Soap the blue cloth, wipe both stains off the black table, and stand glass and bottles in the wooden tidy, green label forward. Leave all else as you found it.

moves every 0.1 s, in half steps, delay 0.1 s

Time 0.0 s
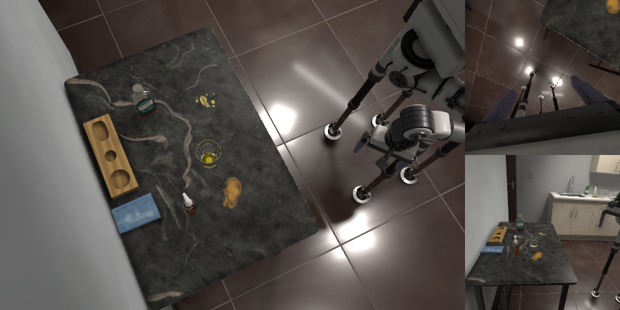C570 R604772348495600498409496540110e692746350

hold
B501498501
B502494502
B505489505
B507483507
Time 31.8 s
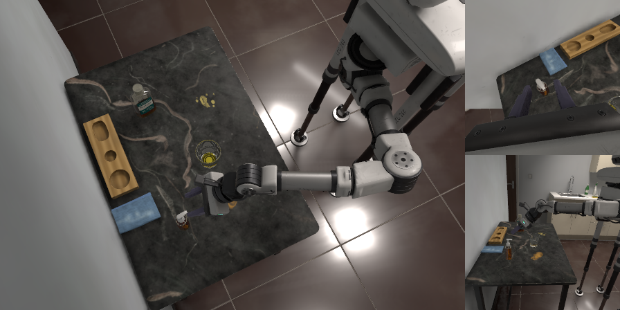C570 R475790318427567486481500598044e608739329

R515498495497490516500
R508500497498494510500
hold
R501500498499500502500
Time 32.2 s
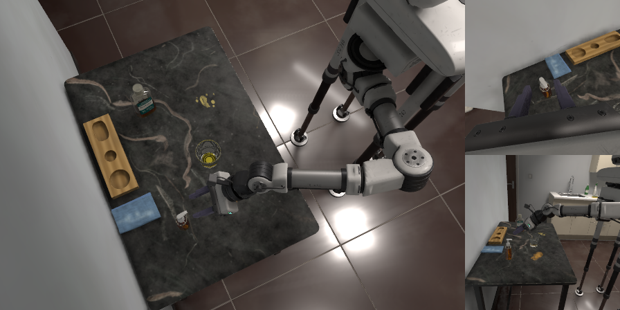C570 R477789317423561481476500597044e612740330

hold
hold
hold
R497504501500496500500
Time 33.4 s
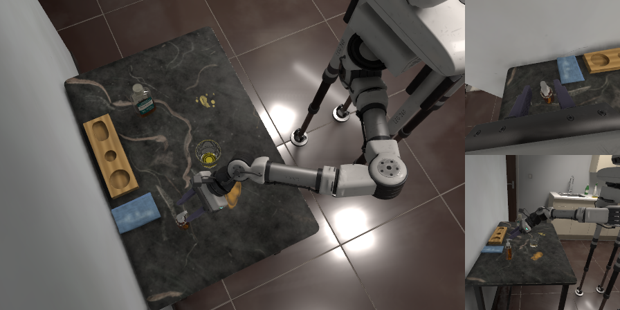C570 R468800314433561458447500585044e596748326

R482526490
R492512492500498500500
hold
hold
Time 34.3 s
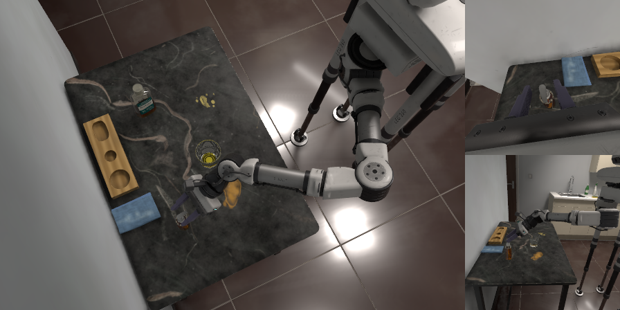C570 R466803313434561455444500583033e592751326

R500500500
hold
hold
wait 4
R500490500
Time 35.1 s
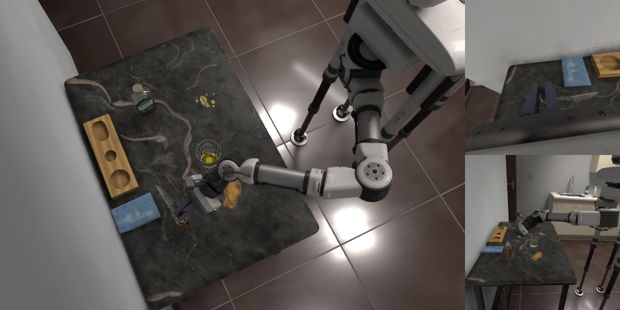C570 R466803313434561455444500583012e592751326

R497480501
R484466502
R465460505
R437466510
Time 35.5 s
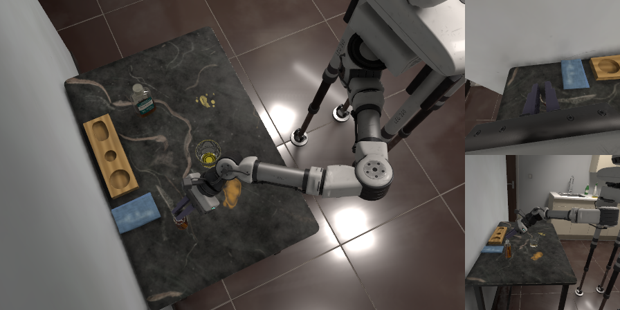C570 R462797313434561455444500583012e589748327

R417478512500502500500e419492516
R402490515e406500521
R398496515
R397504517
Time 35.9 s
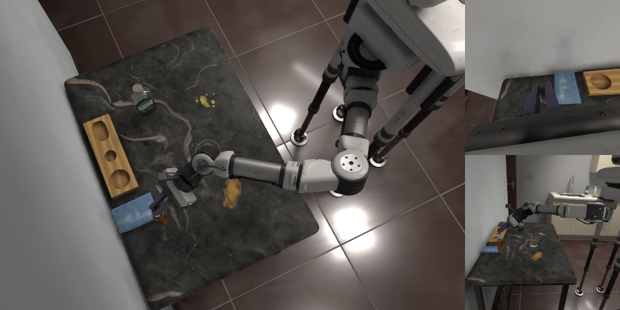C570 R443794316434561456444500583012e571748331

R401508514499502502500
R412510513
R427508513
R449506509
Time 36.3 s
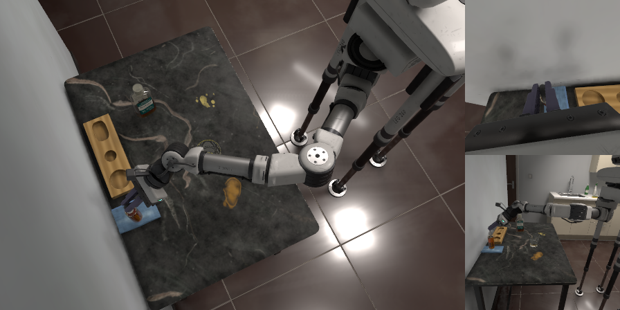C570 R425796319433561457445500584012e554753337

R468504504
R487502501
hold
hold
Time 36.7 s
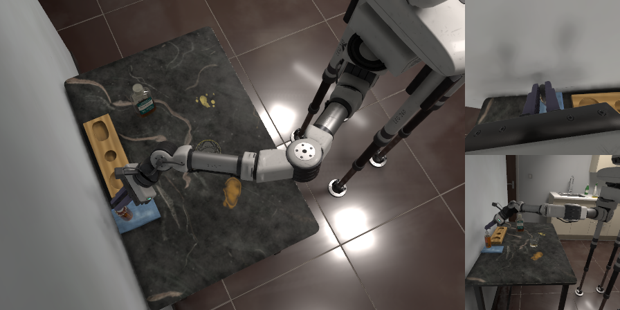C570 R421797319433560456445500584012e550754339

R499508502
R497516503
R496524505
R497524503
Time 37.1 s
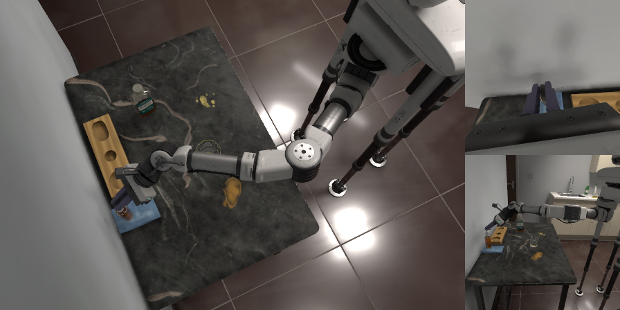C570 R420800320433560456445500584012e549756340

R499524502
R500524500
R502530501
R501542498
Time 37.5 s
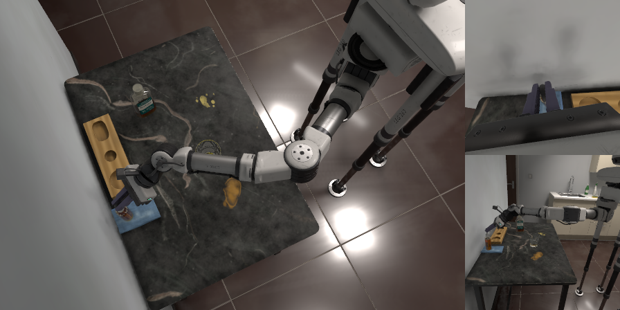C570 R420802320432559456445500584012e549758339

R501548498e493514501
R501550498
R501548498
R501546498
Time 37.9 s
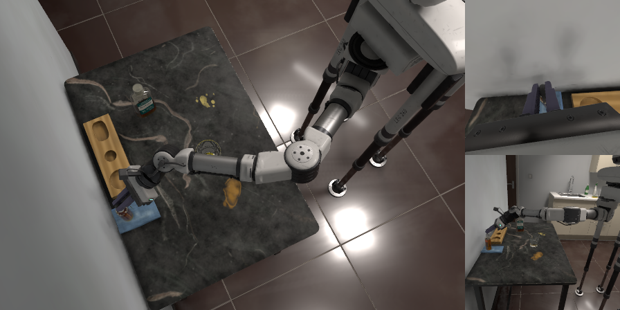C570 R420805320431557455445499584012e549759339

hold
hold
R501548498
R501554498
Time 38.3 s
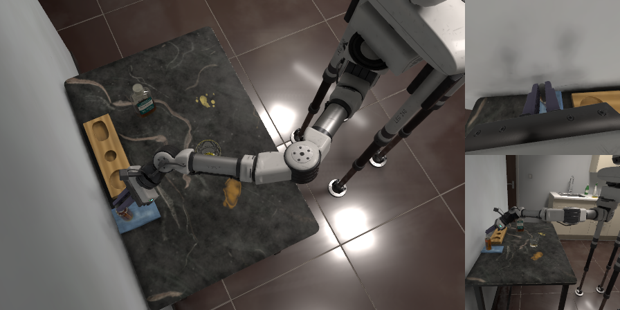C570 R420806320431557455445499584013e549760339

R501554498
R501544498
R501528498
R501510498
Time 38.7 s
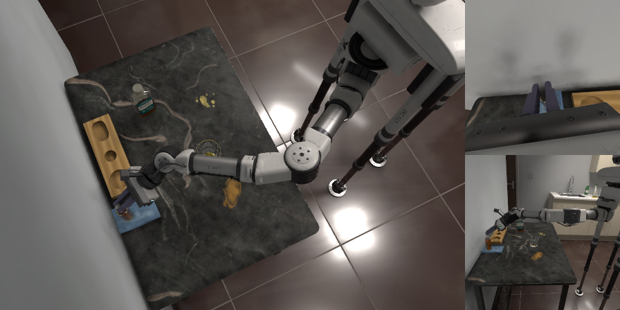C570 R420806320431557455445500584012e549760339

R501494498
R501486498
R498486499
R500484500
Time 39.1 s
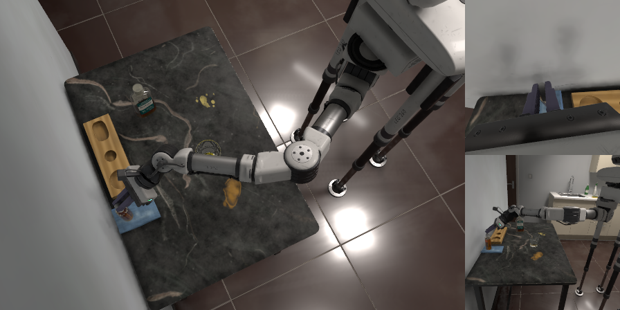C570 R420803320433560456445500584012e549757340

R500490500
R500502500
R500514500
R500524500
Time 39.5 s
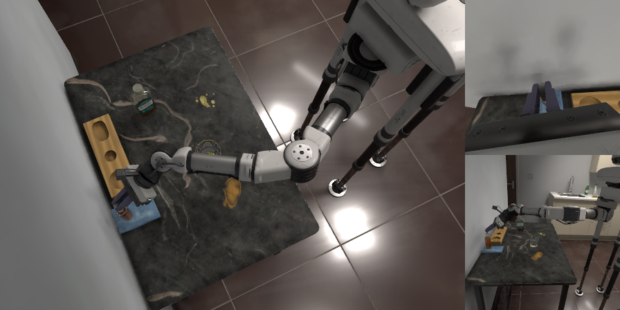C570 R420803320433560456445500584012e549757340

R500532500
R500540500
R502550501
R501554498
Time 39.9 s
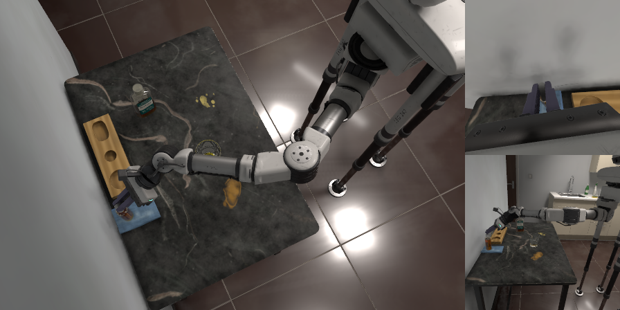C570 R420805320432558456445500584012e549760339

R501550498
R501548498
hold
hold
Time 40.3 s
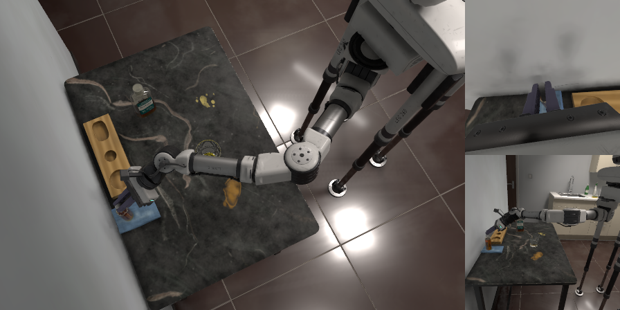C570 R420806320431557455445499584012e549761339

R501532498
R501518498
R499504497e493484506
R500494500503498493500
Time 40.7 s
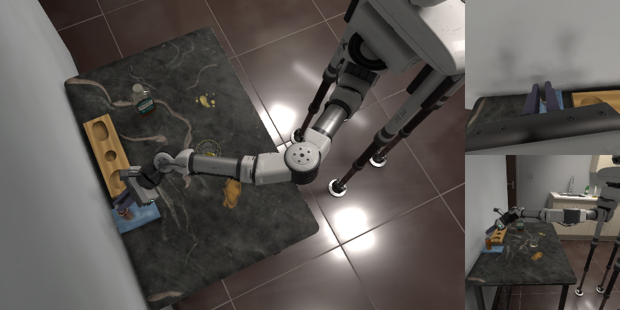C570 R420804320432558456445499584012e549759339

R500492500
R500492500
R501492498
hold
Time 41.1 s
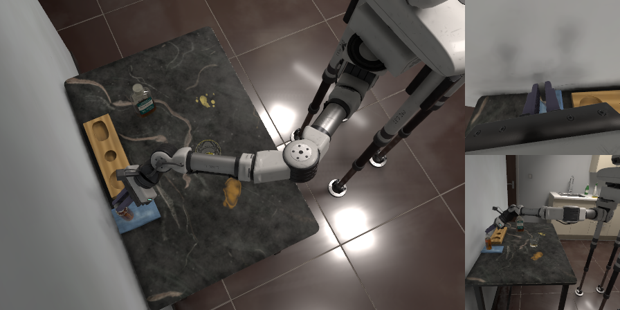C570 R420803320434561456444500583012e549757340

hold
hold
R499510502
R499520502
R500530500
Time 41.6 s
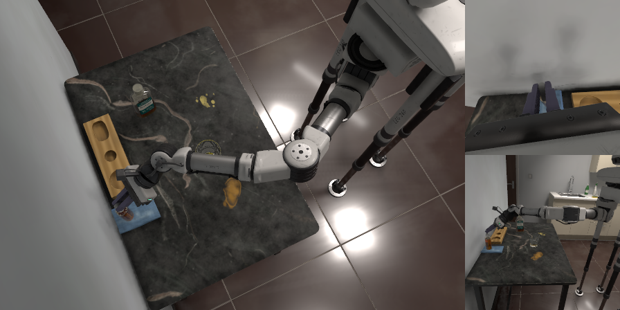C570 R420804320434560456445500583012e549758340

R500538500
R500546500
R500548500
R501544498
